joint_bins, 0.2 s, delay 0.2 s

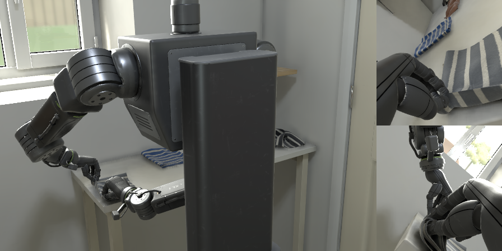R joints 5 1 -59 70 -101 -50 114, 454 82 831, 79 14 -60, 59 10 80, 0, tips 14 32 106, 20 43 106, 7 44 108, -11 38 103, -24 40 92. L joints 51 20 -70 44 119 -44 -85, 591 74 833, 8 -25 -97, -29 92 -26, 0, tips 12 -37 102, 17 -47 105, 3 -46 104, -11 -43 103, -24 -45 92. Torso joints 825. Base. Camera -728 484 1420, 82 -50 -29, -53 -85 -3

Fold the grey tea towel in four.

128 127 128 128 128 128 127 0 128 128 128 128 128 128 128 128 128 128 128 128 128 128 128 128 128 128 128 128 128 128 0 128 128 128 128 128 128 128 128 128 128 128 128 128 128 128 128 128 128 128
